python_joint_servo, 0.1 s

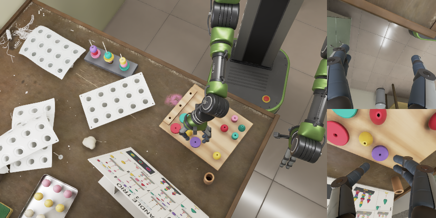R joints -8 26 60 -37 -73 -83, 678 -192 67, 21 10 -97, -23 97 5, 50, tips 0 -34 146, 12 33 147, -12 33 147. L joints -5 46 31 4 -116 6, 627 163 94, 0 0 -100, -100 0 0, 126, tips 0 75 145, 12 -74 147, -12 -74 147. Torso joints 691. Camera 1074 -136 1357, -35 -16 -92, -28 96 -6
right.servo_j([-0.139, 0.453, 1.045, -0.653, -1.279, -1.453])
right.gripper.move(0.050)
right.move_thumb(0.000, -0.034, 0.146)
right.move_index(0.012, 0.033, 0.147)
right.move_middle(-0.012, 0.033, 0.147)
left.servo_j([-0.093, 0.795, 0.535, 0.067, -2.023, 0.103])
left.gripper.move(0.126)
left.move_thumb(0.000, 0.075, 0.145)
left.move_index(0.012, -0.074, 0.147)
left.move_middle(-0.012, -0.074, 0.147)
torso.move(0.691)

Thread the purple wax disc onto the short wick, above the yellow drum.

right.servo_j([-0.138, 0.459, 1.027, -0.656, -1.269, -1.445])
